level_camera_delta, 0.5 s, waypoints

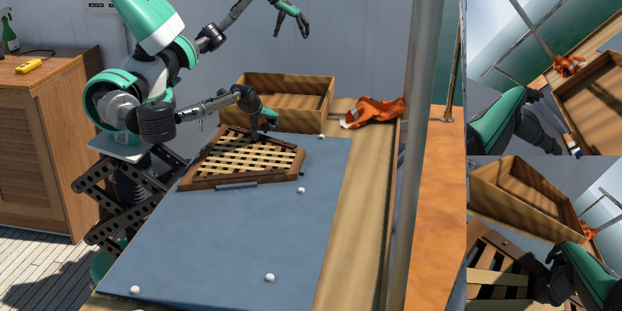R 51 787 1562, 2 100 0, 62 -1 78, 18, tips 17 24 106, 17 70 107, 7 44 74, -10 40 66, -21 39 59. L 187 576 2001, 0 100 0, -95 0 32, 96, tips 15 12 123, 21 -106 124, 4 -106 125, -12 -107 122, -28 -104 102. Base. Camera 1677, -3 48 88, 100 6 0

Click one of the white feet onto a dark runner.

R584484509500519501499t500500500i500500500m499500500r500500500l500500500 L500500500 B500500500
